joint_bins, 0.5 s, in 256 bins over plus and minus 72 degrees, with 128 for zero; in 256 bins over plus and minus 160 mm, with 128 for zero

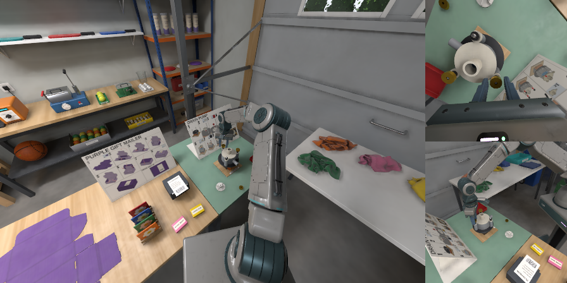R joints 27 55 36 80 -35 56 -143, 664 -61 155, 0 1 -100, 34 94 1, 34. Torso joints 603. Base. Camera 5 135 821, 72 -13 -68, -18 -98 0

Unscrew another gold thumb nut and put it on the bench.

118 122 110 129 146 122 199 79 128 128 128 128
